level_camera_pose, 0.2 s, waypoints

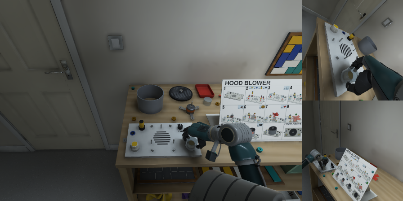R 183 560 375, 3 99 17, -72 -10 69, 42, tips 14 19 124, 24 77 125, 6 74 125, -10 43 56, -22 42 51. Base. Head -46 40. Camera 1493, 0 64 77, 100 0 0
R546640344503599517428490569042t500500500i500500500m500500500r500500500l500500500 B500500500 E500500

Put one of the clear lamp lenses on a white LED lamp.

R546641344503599516428491569027t503520496i499487498m500493498
